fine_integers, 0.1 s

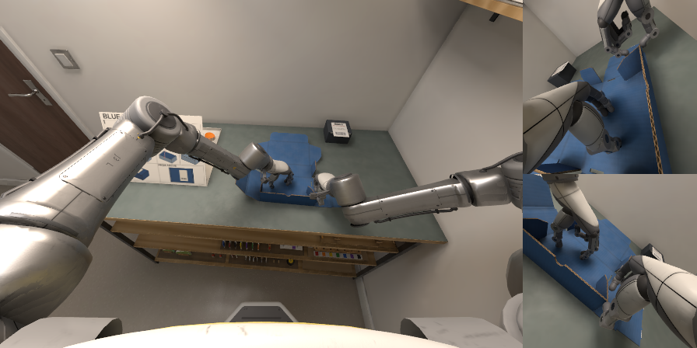R 547 -220 62, 1 0 -100, 100 2 1, 14, tips 16 29 122, 18 71 123, 7 47 72, -11 44 64. L 634 -81 19, 0 0 -100, -38 93 0, 51, tips 13 -18 134, 26 -85 136, 7 -85 135, -11 -43 71. Base. Head 0 50. Camera 128 0 702, 64 0 -77, 0 -100 0
54694,-22022,6201,21861,22403,70,1367,1621,2935,12198,1830,7096,12261,691,4748,7155,-1080,4446,6387,63399,-8094,1856,-6032,30813,-17,5125,1316,-1761,13415,2560,-8509,13551,694,-8503,13525,-1060,-4340,7140,0,0,0,-1,8797

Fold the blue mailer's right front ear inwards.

54904,-23868,8071,20569,23660,35,3017,1420,1730,12151,1626,8095,12362,691,4758,7784,-1081,4345,6988,63256,-7973,408,-5983,30862,163,5736,1317,-1668,13415,2655,-9055,13571,687,-9045,13706,-1073,-4339,7067,3,-4,1,3,8796
